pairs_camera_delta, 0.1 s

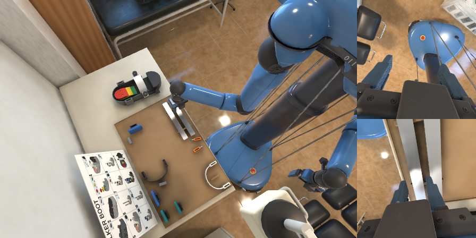R -2 -64 1142, 1 34 94, -86 47 -16, 38. L 582 296 968, 1 34 94, -78 -59 22, 94. Base. Camera 1121, -1 -34 -94

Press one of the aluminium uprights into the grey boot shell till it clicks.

R: position x=+0 y=+9 z=+25 rotation rx=+0.0 ry=+0.1 rz=+0.1 grip=-4 | L: position x=+0 y=+0 z=+0 | base forward=+0 left=+0 turn_left=+0.0
